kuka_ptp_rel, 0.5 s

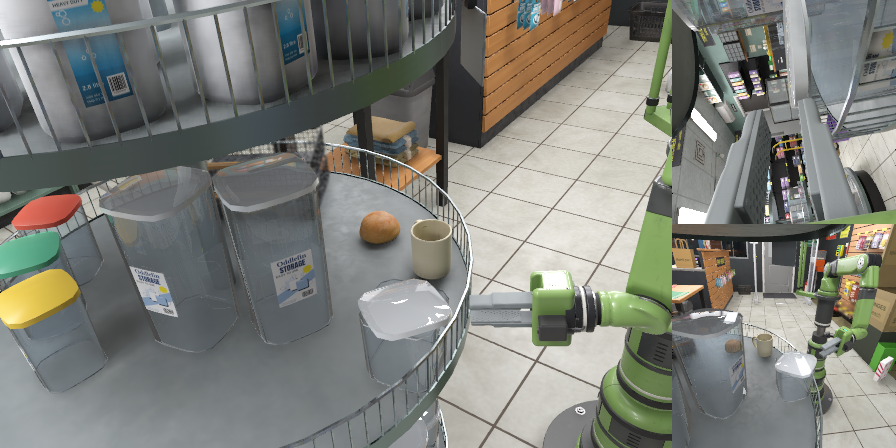R joints -44 76 97 92 -98 108, 503 203 151, 95 -29 -8, -11 -7 -99, 22. Camera 700 801 716, -3 -84 -54, -99 10 -10

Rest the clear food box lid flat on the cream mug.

PTP_REL {A1 -0.94, A2 6.59, A3 -11.27, A4 8.30, A5 -4.26, A6 2.01}
